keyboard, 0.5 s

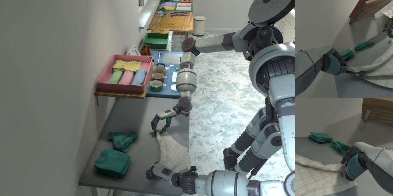R 63 1115 1273, -33 89 -31, -94 -35 0, 23, tips 22 36 153, 30 80 155, 6 79 154. L 19 1099 888, -41 84 36, 77 53 -36, 0, tips 17 -57 153, 32 -63 155, 3 -65 156. Base. Camera 1892, -1 56 83, 100 1 0

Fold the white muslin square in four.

R> r17 w3 q1 j1 z12 thumb 0 -5 0 index 0 4 0 middle 0 6 0
